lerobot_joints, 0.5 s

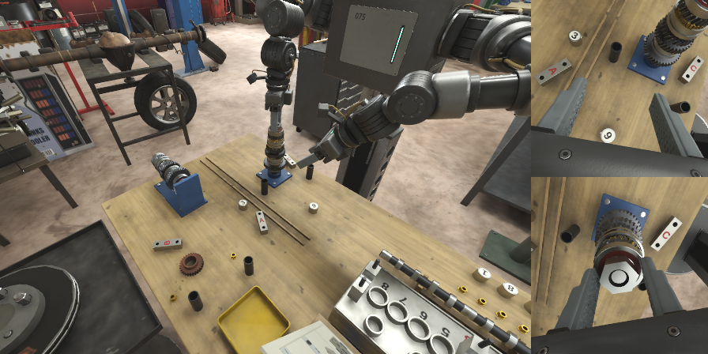R joints 112 11 -115 111 -63 14 65, 465 -87 223, 0 0 -100, -83 -55 0, 43. L joints 97 40 -109 116 -33 -2 -91, 511 90 214, 17 -63 -75, -97 -26 0, 64. Torso joints 843. Base. Camera 958 410 618, -50 -55 -67, -74 67 0
{"right_j1.pos": 112.4, "right_j2.pos": 10.7, "right_j3.pos": -114.7, "right_j4.pos": 110.9, "right_j5.pos": -63.5, "right_j6.pos": 13.6, "right_j7.pos": 65.1, "right_grip.pos": 39, "left_j1.pos": 96.5, "left_j2.pos": 39.8, "left_j3.pos": -109.0, "left_j4.pos": 116.0, "left_j5.pos": -33.4, "left_j6.pos": -1.5, "left_j7.pos": -91.2, "left_grip.pos": 58, "t1.pos": 842.7, "forward.pos": 0.0, "left.pos": 0.0, "turn_left.pos": 0.0}

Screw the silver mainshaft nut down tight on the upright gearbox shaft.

{"right_j1.pos": 115.7, "right_j2.pos": 9.0, "right_j3.pos": -119.9, "right_j4.pos": 111.2, "right_j5.pos": -57.5, "right_j6.pos": 14.9, "right_j7.pos": -1.2, "right_grip.pos": 39, "left_j1.pos": 96.5, "left_j2.pos": 39.8, "left_j3.pos": -109.0, "left_j4.pos": 115.9, "left_j5.pos": -33.4, "left_j6.pos": -1.5, "left_j7.pos": -91.3, "left_grip.pos": 58, "t1.pos": 843.1, "forward.pos": 0.0, "left.pos": 0.0, "turn_left.pos": 0.0}
